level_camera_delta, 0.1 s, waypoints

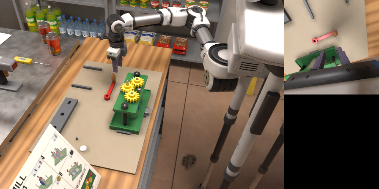R -94 790 1037, 1 100 -1, 35 1 94, 41. Base. Camera 938, 2 68 73, 100 -3 0

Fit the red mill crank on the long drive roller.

R473537532501484501500 B500500500
